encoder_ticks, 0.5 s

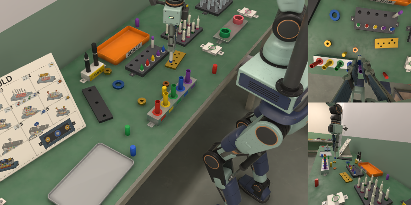R joints -20 15 13 120 -5 45 6, 370 211 187, 1 0 -100, 51 -86 0, 11. Torso joints 373. Base. Camera -388 1126 1051, 48 -52 -70, -73 -68 1
1817,2217,2195,3412,1994,2562,2114,11,373,0,0,2048

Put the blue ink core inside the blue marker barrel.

1745,2158,2237,3505,2005,2533,2223,0,373,0,0,2048
